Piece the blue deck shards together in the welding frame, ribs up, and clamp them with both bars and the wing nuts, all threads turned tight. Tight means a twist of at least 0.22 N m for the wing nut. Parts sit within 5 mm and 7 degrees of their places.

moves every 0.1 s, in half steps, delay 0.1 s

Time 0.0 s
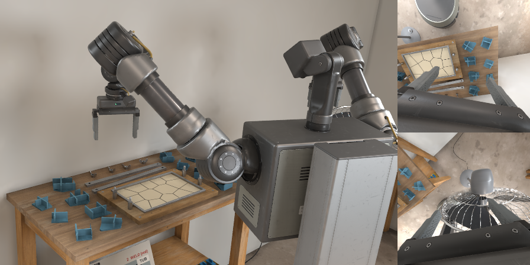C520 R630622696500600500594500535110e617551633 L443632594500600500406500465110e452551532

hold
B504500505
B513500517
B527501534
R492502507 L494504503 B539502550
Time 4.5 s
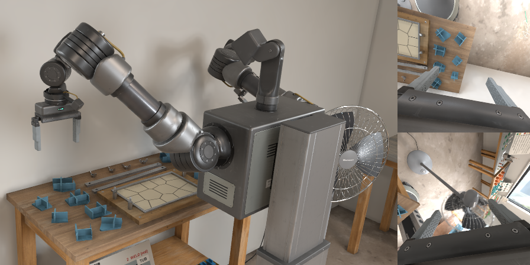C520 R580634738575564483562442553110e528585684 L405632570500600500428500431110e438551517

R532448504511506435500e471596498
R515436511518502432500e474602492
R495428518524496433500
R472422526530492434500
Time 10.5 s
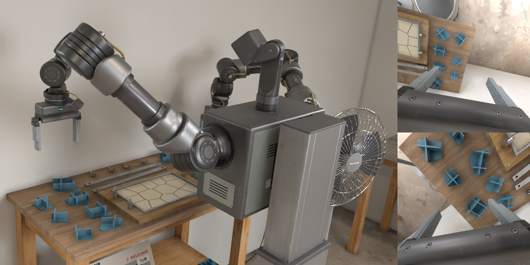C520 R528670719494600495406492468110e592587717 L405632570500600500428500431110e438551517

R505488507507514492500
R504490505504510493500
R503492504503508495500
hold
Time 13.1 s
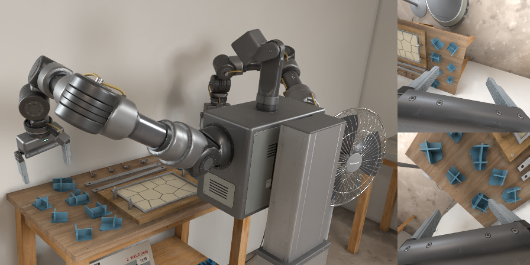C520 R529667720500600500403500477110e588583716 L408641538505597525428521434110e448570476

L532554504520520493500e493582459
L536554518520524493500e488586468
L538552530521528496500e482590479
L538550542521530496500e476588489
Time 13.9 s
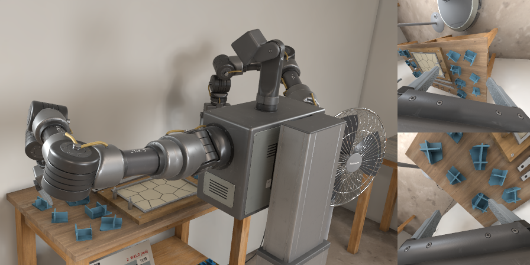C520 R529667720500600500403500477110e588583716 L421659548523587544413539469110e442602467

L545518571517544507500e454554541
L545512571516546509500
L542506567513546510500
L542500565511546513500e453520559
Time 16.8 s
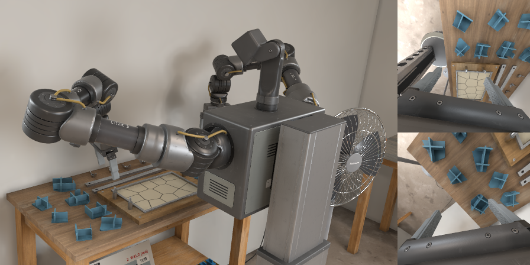C520 R529667719500600500406500466103e587581715 L440656583517597516447496585092e417590511

R479500456500388500460 L377560543502580522460e494472568
R478500453500378500460 L361586548501584523460e485498583
R477500451500376500460 L355604549499588522462e480520601
R478500449500374500464e474490490 L353610550497590521500e482534609
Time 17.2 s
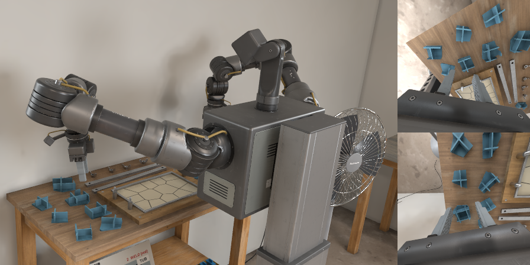C520 R525667711500600500454500411045e584577713 L416668591511599509498492600034e416585523

R478502449500376500500 L359608547496588519500e484552610
R478508449500374500500 L372600545495582518500e488566603
R478528449500374500500 L405578534497566514500e492562580
R478552449499374497500 L440552521497546510500
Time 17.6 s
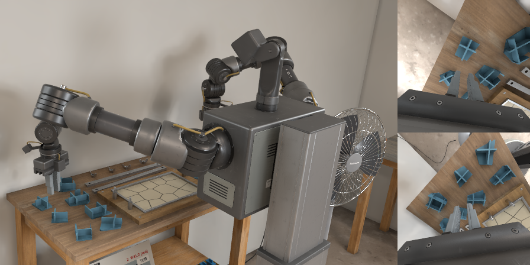C520 R521668702500600501525501403017e578575710 L393685599504600502547496588018e413594545

R480580450499374497500 L472526509499522506500
R480594450498376499500 L489510503501508503500
R483594456500388500500
R486576467499406502500e453538494
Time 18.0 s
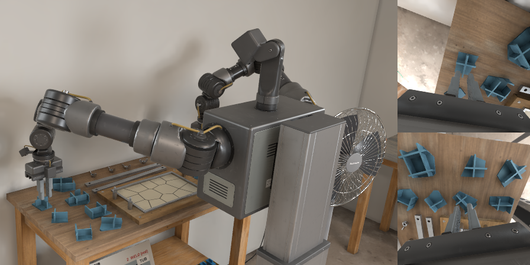C520 R517681692501600500589499454017e567581710 L385693602500600500564500577018e413599552

R491548479499438502500e471524495
R496522491500470500500
R499506497 L502498501
R502502501500498500500
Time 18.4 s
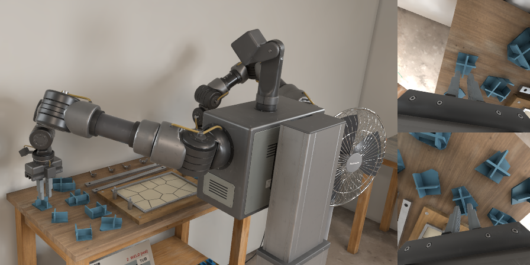C520 R515692688500600501600500499017e560586709 L385693602500600500564500577018e412600552

R502500501
hold
hold
R499502497
R499504497
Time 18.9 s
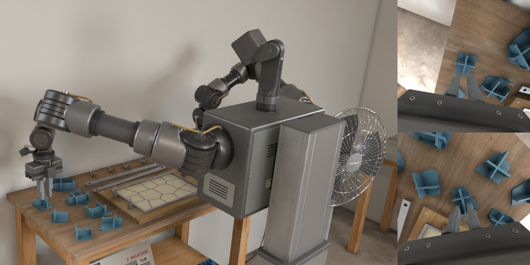C520 R515693688500600500600500500017e560586709 L385693602500600500564500577018e412600552

R499514497
R499522497
R501530498
R500528500e499534511
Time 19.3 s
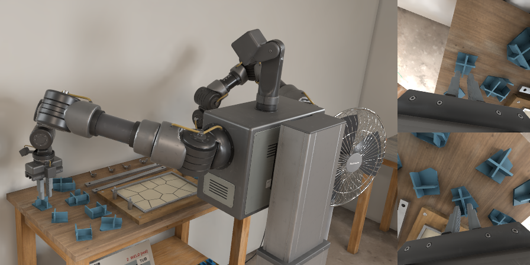C520 R515695687500600500600500500017e559588709 L385693602500600500564500577018e412600552

R500522500e501530510
R500512500500500500483e504526509
hold
hold
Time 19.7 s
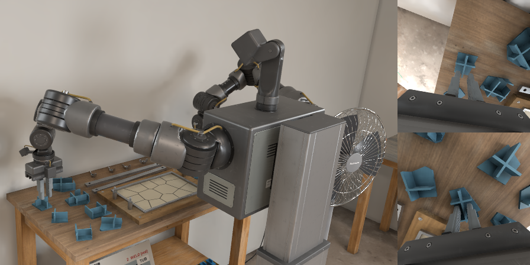C520 R515699687500600500600500500017e558594710 L385693602500600500564500577018e412600552

hold
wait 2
R500498500
R501488498
R501474498500504500500
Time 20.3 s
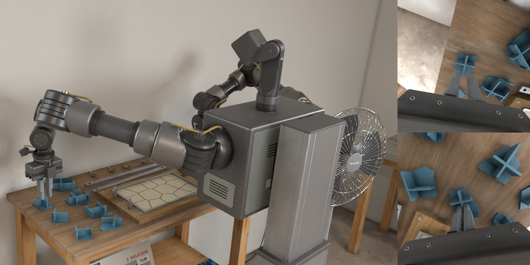C520 R515699687500600500600500500003e559594711 L385693602500600500564500577018e412600552

R498444492500518500500
R496422482500540500500
R491420463500572500500
R487438445500600500500
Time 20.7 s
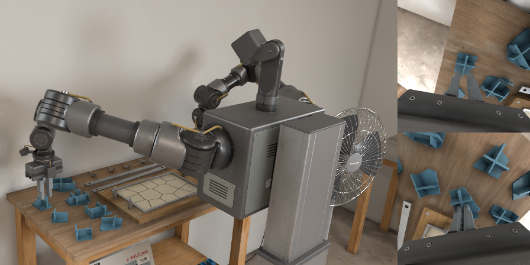C520 R515692686500600500600500492003e561588710 L385693602500600500564500577018e412600552

R483466433500618500500e465480476
R478486428499626502500e456494476
R478498428499626502500e450504474
R481500427499626502500e450510474
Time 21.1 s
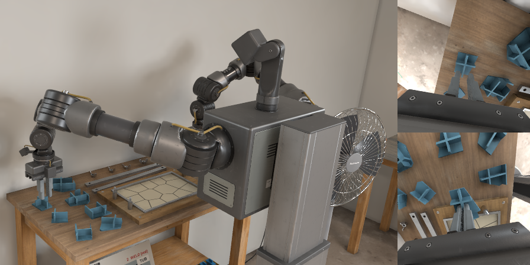C520 R512682676500600500573500432003e555584705 L385692602500600500564500577018e412600552

R482500426500626500500e446508470
R482500426500626500500e445508467
R480500429500624500500e448508466
R483502436499618502500e454510467
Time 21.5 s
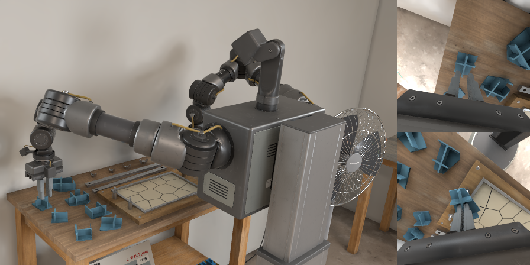C520 R508682662500600500499500400003e545585700 L385692602500600500564500577018e412600552

R488510452499592502500
R493518468499564502500
R496526486500532500500
R499526497500512500500
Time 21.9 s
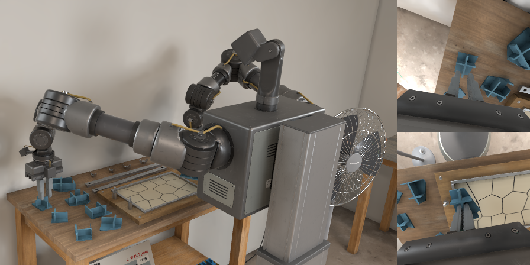C520 R505683651500600500435500424003e538588695 L385693602500600500564500577018e412600552

R502516501
R502506501
R500500500500500500500
R500500500
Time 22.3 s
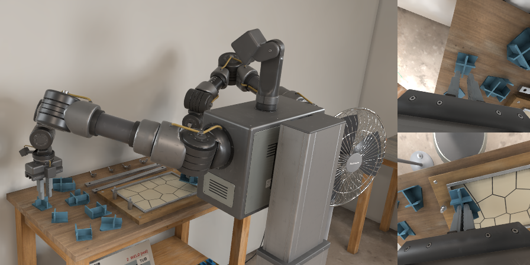C520 R505687650500600500428500431003e536591695 L385693602500600500564500577018e412600552

hold
hold
R501500498 L501502498
R502504497498502499500 L501508498
R502512497 L499520497
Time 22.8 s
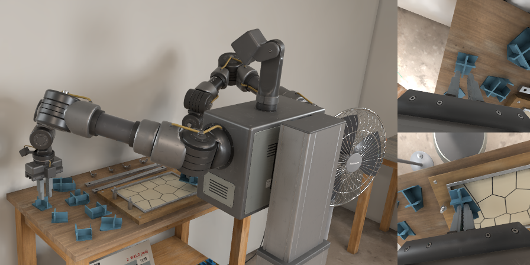C520 R505687650500600500428500431003e536591695 L385693602500600500564500577018e412600552

R501522498 L499528497
R500530500 L501532498
R500530500 L500526500e497524498
R500526500 L500514500e497522501
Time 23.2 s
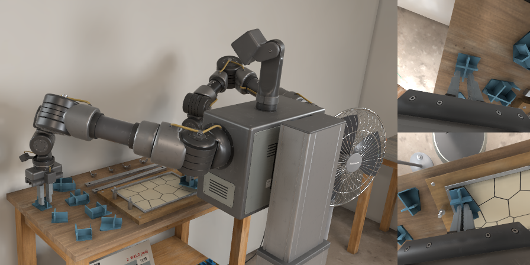C520 R505692649500600499427500431003e535594695 L385698601500600500564500577018e412603552

R503516499 L500506500e497516496
R504508500
R506502501
R504502500
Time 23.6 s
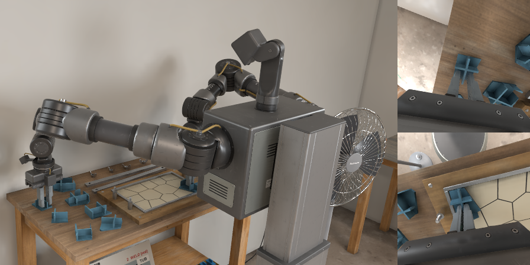C520 R505694649500600500427500431003e534597695 L385699601500600500564500577018e412606552

R503502499500500500514 L501500498500500500482
hold
hold
hold
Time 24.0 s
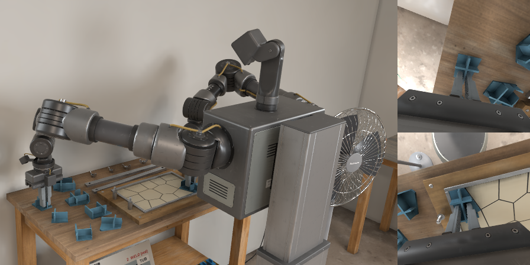C520 R506695649500600500427500431015e535598695 L385699601500600500564500577008e412606551

hold
hold
R500492500 L500492500
R500480500 L500482500
R504462505 L505460503500502500500
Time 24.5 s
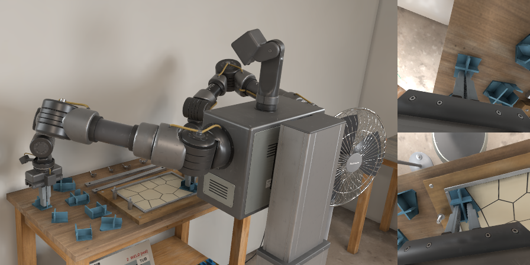C520 R506695649500600500427500431017e535598695 L385699601500600500564500577003e412606551

R509444512 L514430508500508500500
R525444537500498500500e550450526 L536416525500520500500
R546462569500496500500e577464548 L570424546500538500500
R568486600500496500500e602484567 L601452566497552501500
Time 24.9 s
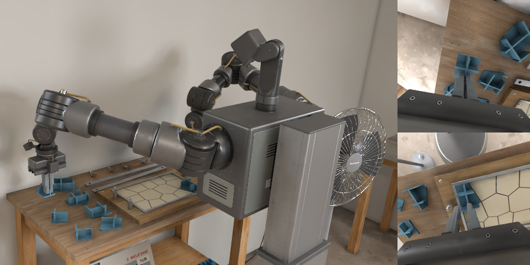C520 R509685653500600500428500431017e539590697 L389686604500600501570499571003e412599550

R579498616500496500500e622498573 L617476577497558501500
R584500625500496500500e635504569 L624494581498558499500
R585500623500496500500e641506559 L626500582501558498500
R584506620501496498500 L626500582501560498500
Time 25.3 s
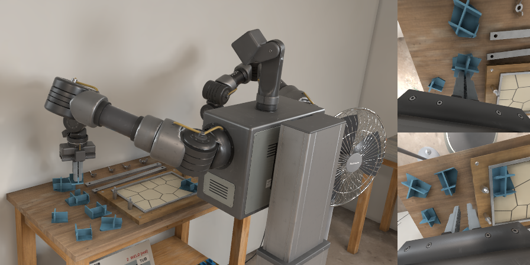C520 R521684673500600499430499429017e562589710 L408682617499600499590501544003e416593560

R583520618501496498500 L627500580501560498500
R570536604503496499500 L626500582501560498500
R554546579 L626500582501560498500e555484598
R532540545 L626500582500560500500e566486603
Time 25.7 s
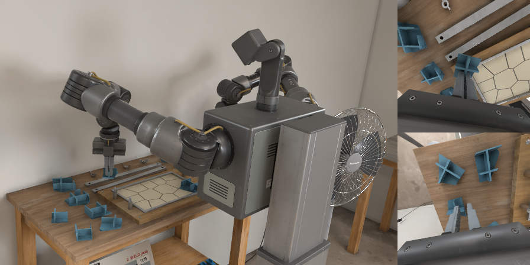C520 R537687695500600499432500427017e587593719 L432682633500600500600500506003e422591576

R513520519500498500500 L622498580500560500500e572490600
R503506504 L625500579501560498500e577496596
R498500499 L624500581501560498500
L622504580500558500500
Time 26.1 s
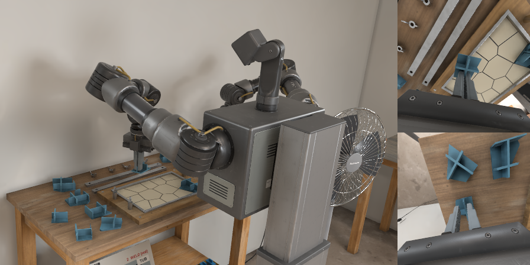C520 R541692701500600500433500426017e592597720 L460682651500600500592500461003e436589596

L614510575500556500500
L591520558501548498500
L559526538503534499500
L529524518503518499500
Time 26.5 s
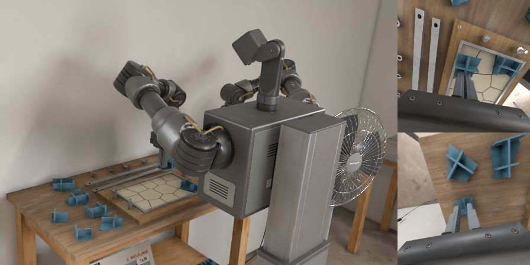C520 R541693701500600500433500426017e592597720 L480685664500600499573499431003e454590612

hold
L500504500
hold
hold
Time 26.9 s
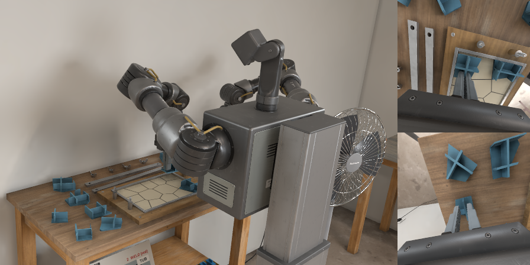C520 R541692701500600500433500426017e592597720 L482687666500600500569500428003e457592615

hold
L498500499
R499504497 L497502498
R499514497 L498508499
R499526497 L498516499
